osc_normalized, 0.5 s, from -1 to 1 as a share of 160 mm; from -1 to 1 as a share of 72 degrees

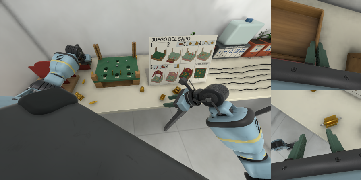R 497 -2 71, 11 57 -81, 98 -18 0, 49. L 579 707 31, 47 33 -82, 57 -82 0, 4. Base. Camera 181 36 503, 55 29 -78, 47 -88 0

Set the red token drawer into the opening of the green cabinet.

[0.000, 0.000, 0.000, 0.000, 0.000, 0.000, 0.10, -0.042, 0.012, 0.303, 0.000, 0.000, 0.000, 1.00, 0.000, 0.000, 0.000]
